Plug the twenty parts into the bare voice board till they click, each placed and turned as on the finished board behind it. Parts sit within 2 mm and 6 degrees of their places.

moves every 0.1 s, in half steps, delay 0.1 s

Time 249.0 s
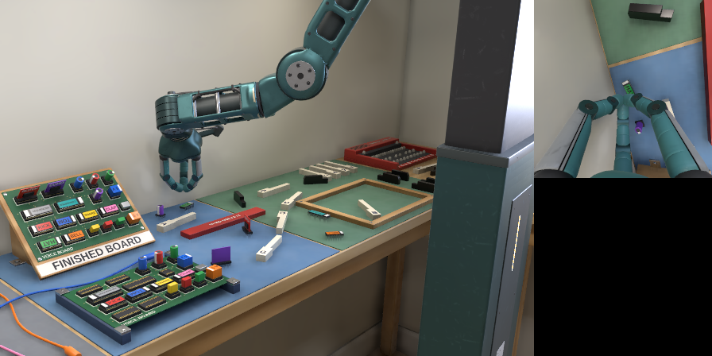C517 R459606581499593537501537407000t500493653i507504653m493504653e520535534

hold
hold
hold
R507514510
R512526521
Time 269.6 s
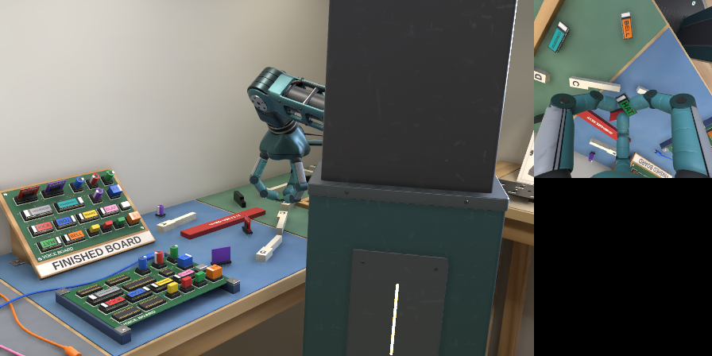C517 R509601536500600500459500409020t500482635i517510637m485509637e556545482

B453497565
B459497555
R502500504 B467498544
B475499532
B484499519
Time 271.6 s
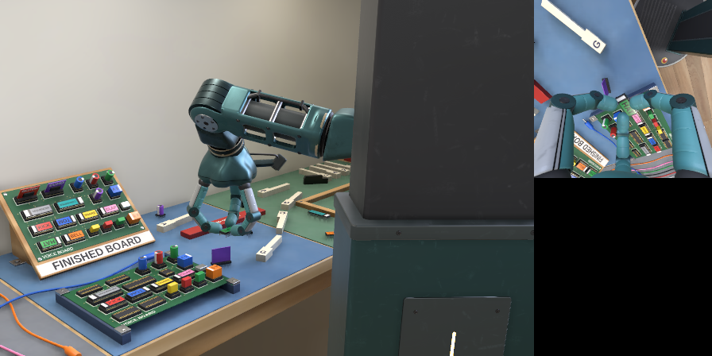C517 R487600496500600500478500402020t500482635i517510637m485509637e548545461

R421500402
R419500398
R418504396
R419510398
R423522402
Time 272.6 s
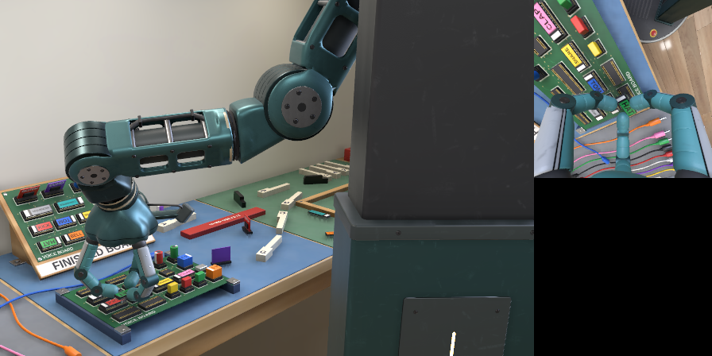C517 R454610453500600500478500402020t500482635i517510637m485509637e512535450

R500518500
R500508500
hold
hold
hold
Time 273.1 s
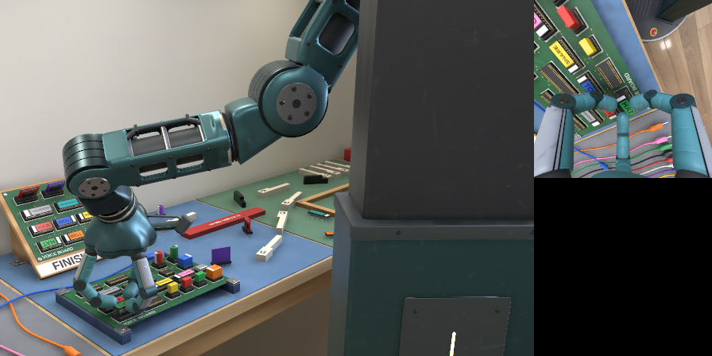C517 R454612453500600500478500402020t500482635i517510637m485509637e511534450

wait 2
R502504500502502500500
R502508500504506498500
R500508498
R496506498
R498506500
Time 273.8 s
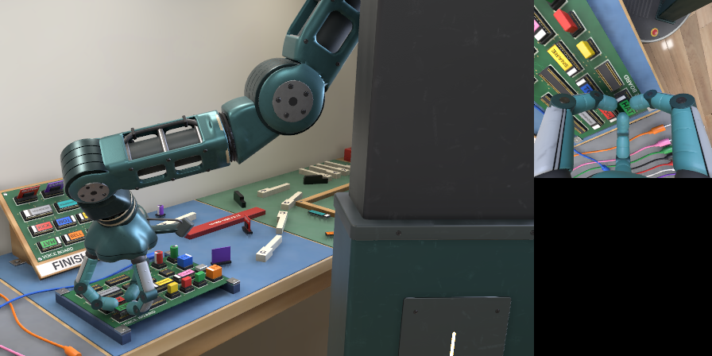C517 R454614453501600502476502403020t500482635i517510637m485509637e509533449

R500504500
hold
hold
hold
Ri496497497
Rt500498500i498499498m500500498
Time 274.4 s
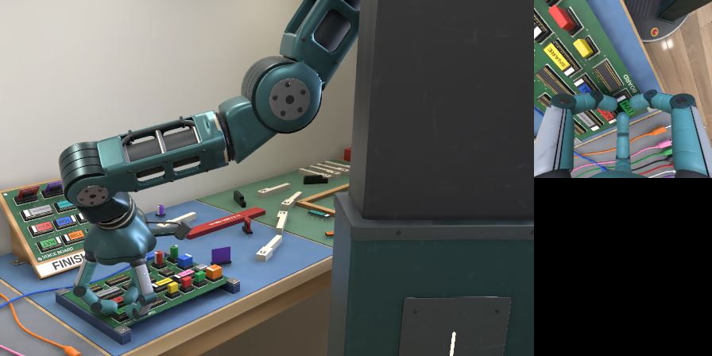C517 R454614453500600502476502403020t500482635i517510637m485508637e509533449

Rt500497501i501501499m497502499
Rt500496501m496502500
R500500500i502501500m496502501
hold
R500496500
R500490500
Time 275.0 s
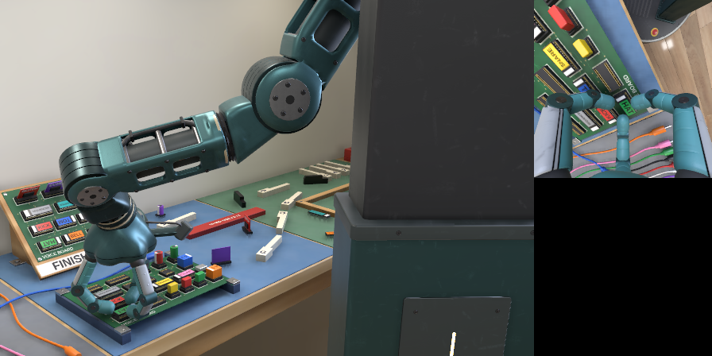C517 R454614453500600502476502403027t500478636i519511636m481511637e509533449

R500488500
hold
hold
hold
R500500500t500506500i496498500m504497500
R502500498498500502500
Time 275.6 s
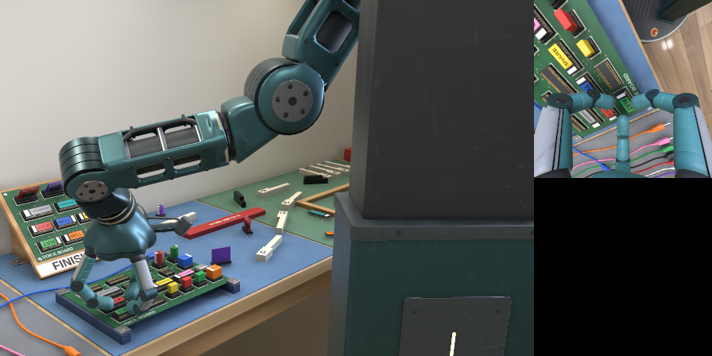C517 R454613453500600502476502403027t500478636i519511636m481511637e510533449

Rt500505500i496498500m505497500
R502502498t500504500i496498500m505497500
R502502498498500500500t500503500i496498500m505497500
Rt500503500i496498500m505497500
R500504500t500504500i496497500m505497500
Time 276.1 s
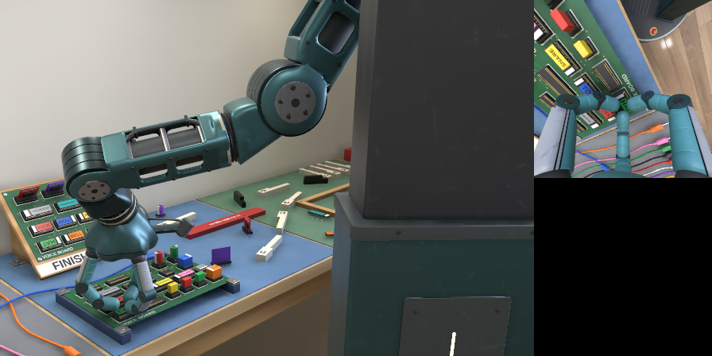C517 R454613452500600500476500403011t500486636i513507637m489507637e511534450

R500506500t500504500i496497500m505497500
R502512500t500504500i496497500m505497499
R506520500t500504500i496497500m504498500
R510526501t500504500i496498500
R512534501
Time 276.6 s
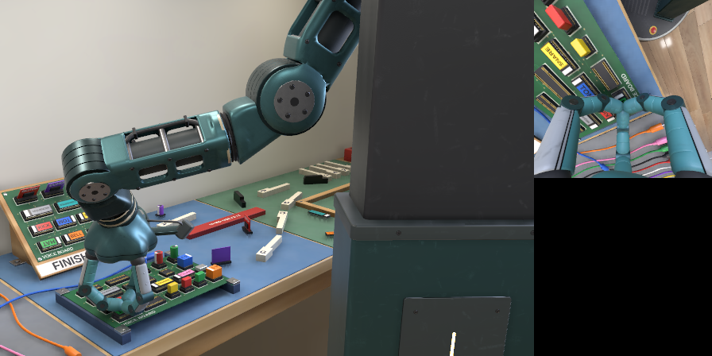C517 R454614452499600500476500403001t500491636i508505636m493504636e510533450

R512536501t500504501i496498501
hold
R508518501t500501500i499499500m502499499
R504500500t500504497i494497496m507496495
R504498502t500507495i490494492m511494492
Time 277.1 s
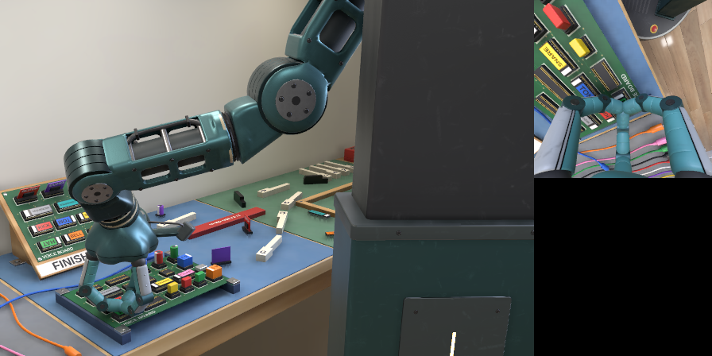C517 R454614452499600500476500403000t500492636i507504635m493504636e510534450

Rt500508494i488493491m512493490
Rt500508494m512493490
hold
R500498500t500510493i487492489m514492488
R498494500t500511491i485492487m515491486
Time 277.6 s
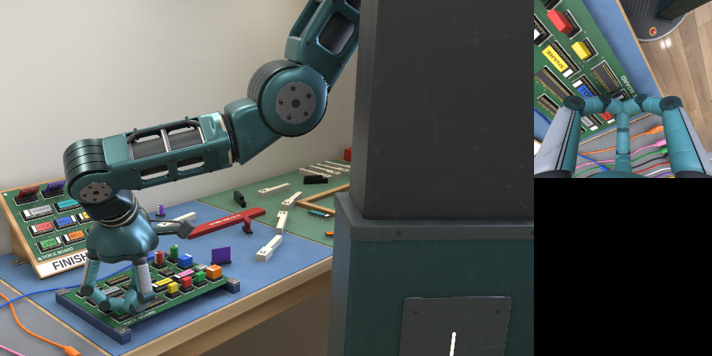C517 R455614453500600500476500403000t500493635i506504635m494503635e511534450

R498490500i485491487m516491486
R506480506
R513470517500502500500
R527460540500504500500
R541458563500506500500t500507494i489494491m511493490
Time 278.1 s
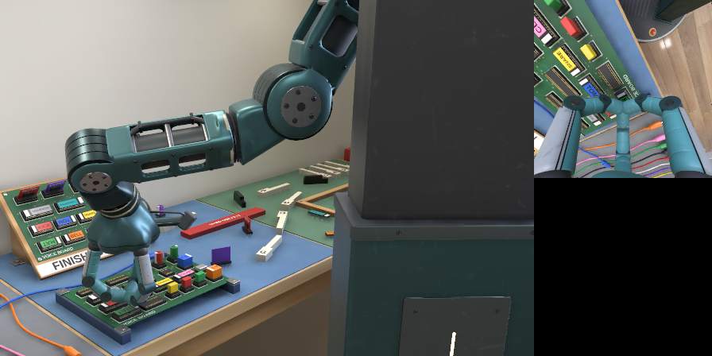C517 R456608455500600500475500403000t500493635i506504635m494503635e516537452

R558464589500508500500t500503497i494497495m506496495
R570472606500508500500t500499500i499499499m501499499
R578482614500510500500
R577492618500512500500i499499499
R577498618502512498500t500501499
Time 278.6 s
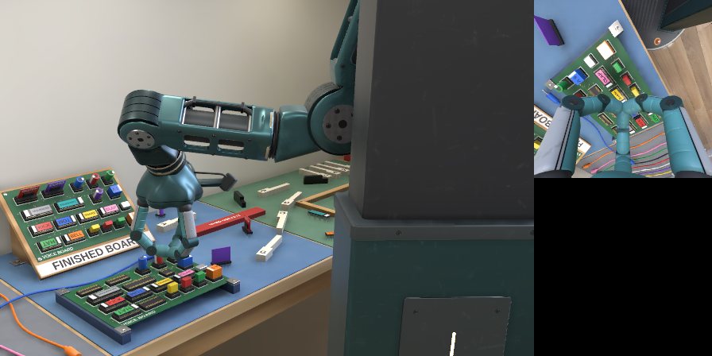C517 R472601480499600499468499405000t500491636i507504636m493504636e534543461

R577500618502512498500
R577500618502512500500
R577502618502514500500
R577502618502514500500
R577502620502514498500t500502499
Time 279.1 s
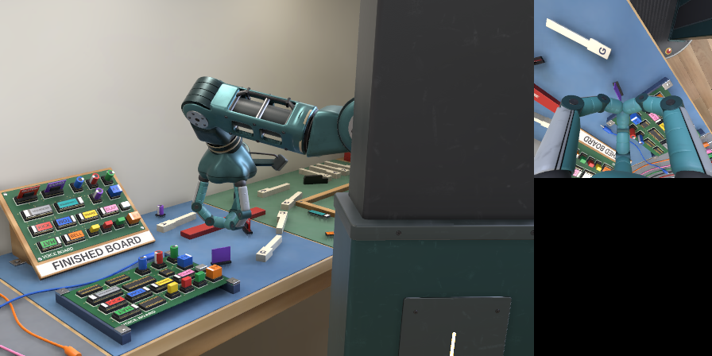C517 R490601507499600499458499409000t500491636i507504636m493504636e543544464

R577500620502514498500
R577500620502512498500
R575500620502512500500
R575502620502512500500
R577502622502512500500
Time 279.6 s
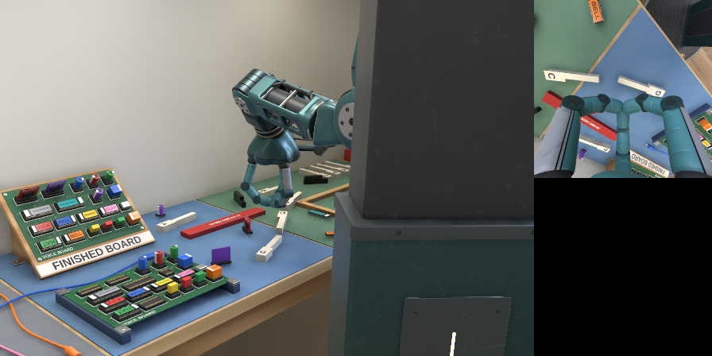C517 R510601537499600499448499415000t500491636i507504636m493504636e543544471

R577504620502512498500
R573512618502510498500t500502499
R568522609502508498500
R550530582502506500500
R532532553502504500500
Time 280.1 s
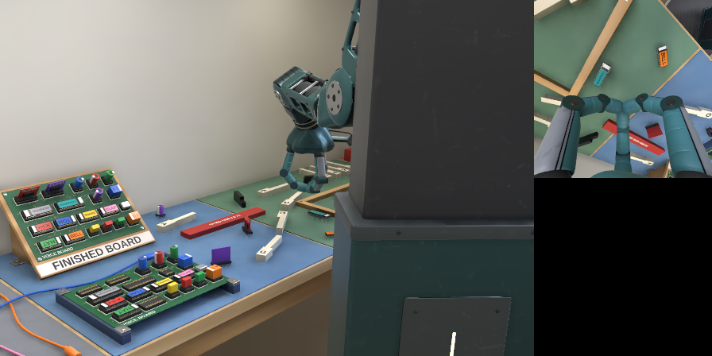C517 R532604569500600499440499420000t500492636i507504636m493504636e541537494

R514532525t500502499
R505528512
R500520504
R498508502
R498502500
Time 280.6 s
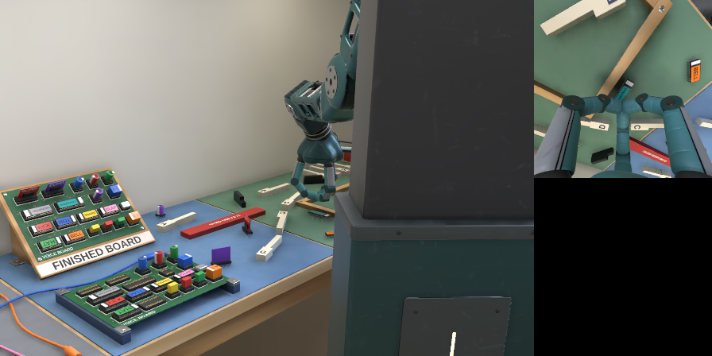C517 R535611574500600500439500421000t500492636i507504636m493504636e541534499

hold
hold
R502514496500502500500
R504528494
R504534496i498499499
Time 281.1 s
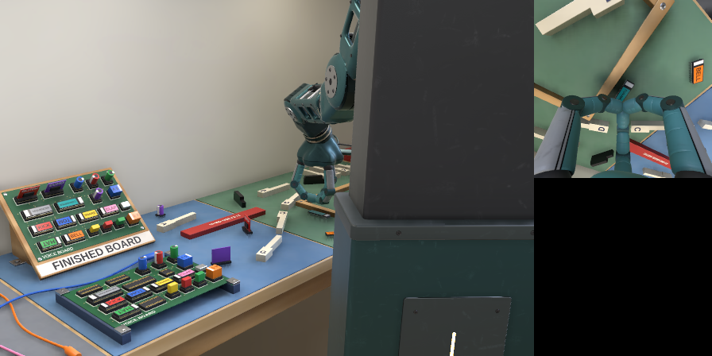C517 R535613573500600500438500421000t500492636i507504636m493504636e541534499

R502530500
R502524500
R500516500
R498508494
R499504484t500504498i495497497m505497497
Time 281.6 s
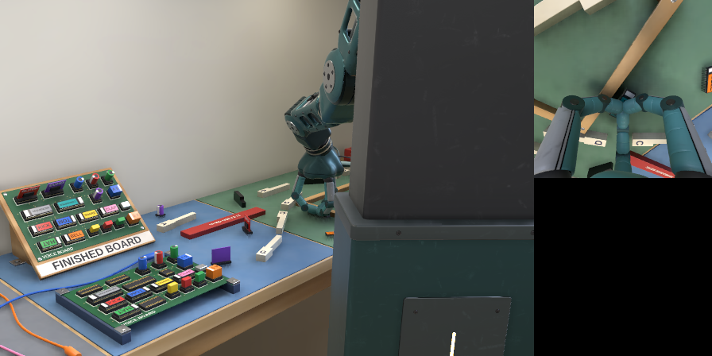C517 R535618573500600500438500421000t500492636i507504635m493504636e540533502

R498504476t500508494i489494492m511493491
R498504472t500512491i484491487m516490486
R499504466
R499504464
R497504466i485491487
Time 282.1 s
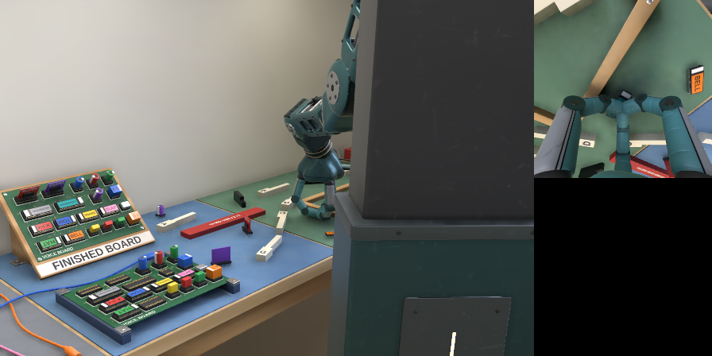C517 R535619567500600501438500421000t500493635i506504635m494503635e542537494

R498502470m516491486
R500504478
R499504486
hold
hold
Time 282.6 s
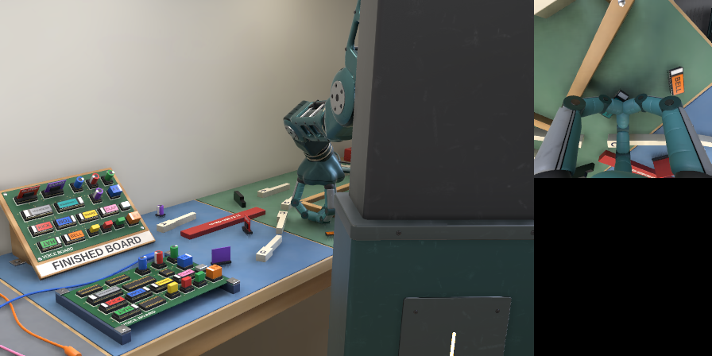C517 R534619562500600501438500422000t500493635i506504635m494503635e542539489

Rt500510493i486492489m514492488
Rt500505496i491495494m509495493
R500502496t500503498i495497496m506497496
R500498500t500496499i501501498m499501498
R500492502t500484502i513508501m487508501
R498486502500498500500t500476501i521512502m479512501
R496484498i519511502m481511502
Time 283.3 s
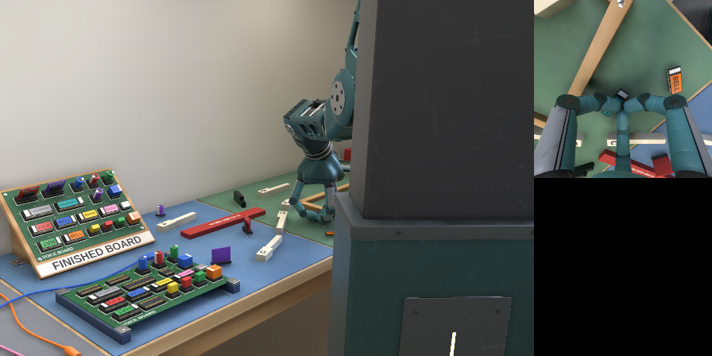C517 R534617562500600500438500421015t500483636i513507635m487507635e542539489

R496490496
Rt500497500
Ri501501500
hold
Rt500501500i499500500m501500500
hold
R502500504500506500500
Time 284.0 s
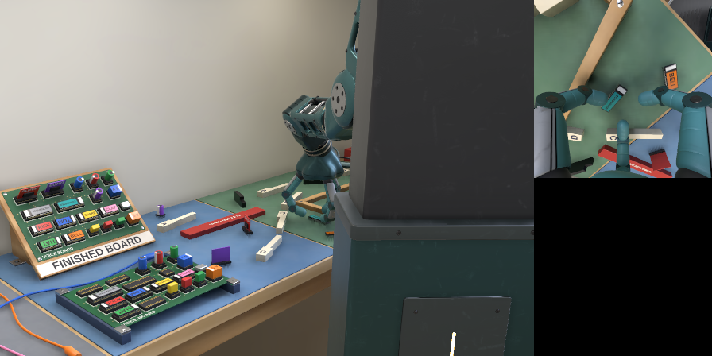C517 R534616562500600500439500421048t500468637i528516637m472516637e543540488

R501504510500514500500
R501506514500518500500
R501506512500516500500
R502504506500510500500
hold
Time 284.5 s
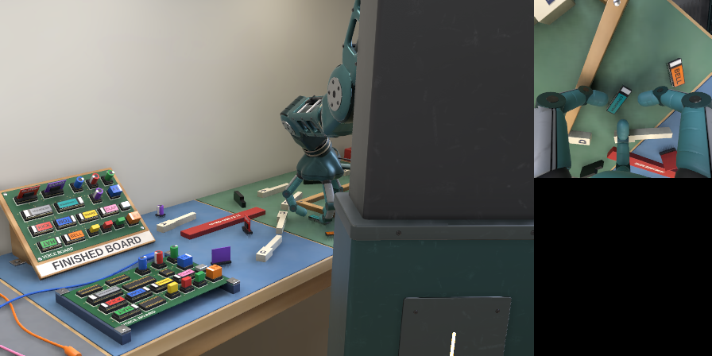C517 R534617564500600500430500429047t500468637i527516636m473516637e541538492

hold
hold
R500500500
R500504500t500504500i495497500m505497500
R500510500t500510500i490494500m510494500
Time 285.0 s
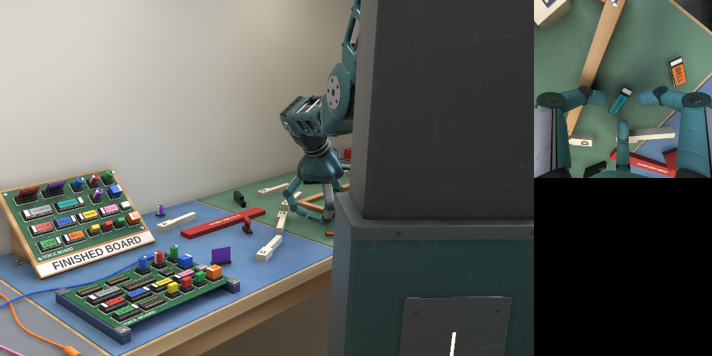C517 R534617564500600500430500429046t500469637i527516636m473516637e541538493

R500512500t500510500i490494500m511494500
R500512502t500511500i491495500m507496500
R500510500i495497500m505497500
Rt500501500i497498500
Rt500498498i498499498m503498498
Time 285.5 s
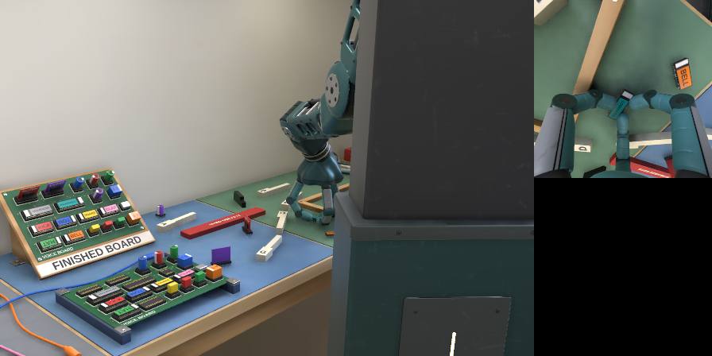C517 R534620564500600500430500429021t500481637i516509637m484509638e541537494

Rt500499498i497498497m504498497
hold
Rt500503499i496498498m504498498
Ri497498499
hold
hold
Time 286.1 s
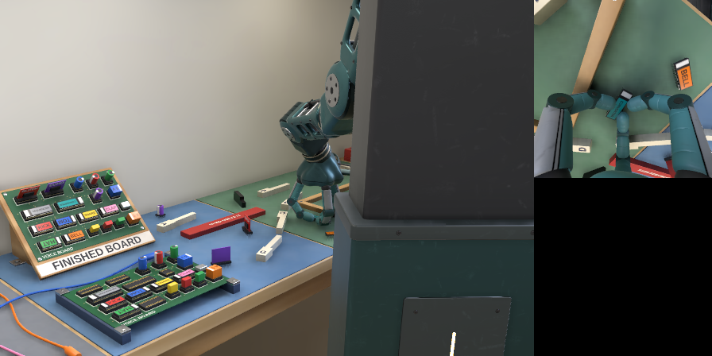C517 R534620564500600500430500429018t500479636i513508635m487508636e541537494

Ri499499500
hold
R500498500
R500494500i500499500m501498499
R500480500
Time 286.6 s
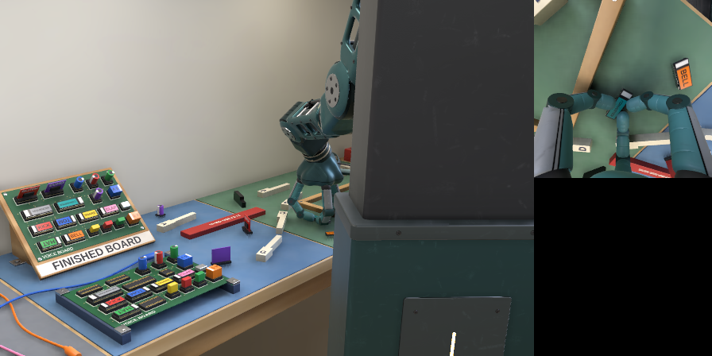C517 R534619564500600500430500429017t500479636i513507636m487507636e541537493

R500462500
R494448494500496500500i500498499m501498499
R483442483500490500500i500498499m501498499
R463444459500478500500i500498500m501498500
R439448429498466500500i500498500m501498500
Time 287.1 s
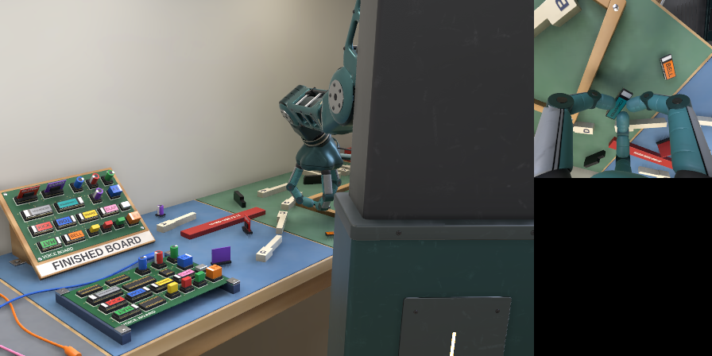C517 R532608562500600501433500426017t500479636i513507635m487507636e542540485

R421456408498458500500i500498500m501498499
R411468399500452500500i500498500m500498499
R408484395500446500500i500498500m500498499
R408494395498442500500t500504498i500498500m500498499
R407498397498442502500i501498499m500498499
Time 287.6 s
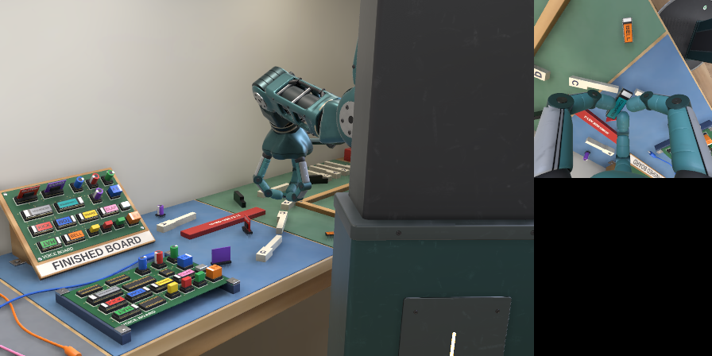C517 R511600538501600501468501405017t500479636i513507636m487507636e546544467

R407500397498440502500i501498499m500498499
R408502395498438502500i501498499m500498499
R408504395498438502500i500498499m500498499
R407502397498440502500i500498500m500498500
R407502397498442502500i500498500m500498500
